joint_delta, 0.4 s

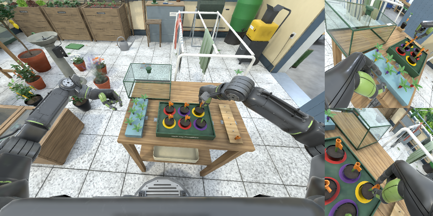R joints 51 55 -52 120 48 -74 40, 479 -197 105, 3 1 -100, 96 28 3, 0, tips 15 35 124, 16 55 125, 7 44 65, -10 41 57, -21 41 52. L joints 42 46 -34 71 114 -83 -5, 474 227 89, -55 -65 -53, -81 57 14, 10, tips 15 -29 124, 16 -64 125, 6 -43 75, -10 -40 66, -21 -39 60. Torso joints 427. Base. Head 0 52. Camera 99 0 550, 62 0 -78, 0 -100 0

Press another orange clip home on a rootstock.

R493499497498492507501500t501514495i502488495m500500499r499503498l500501499 L500500500500500500500501t500499500i500500500m500500500r500500501l500500500 B500500500 E500500
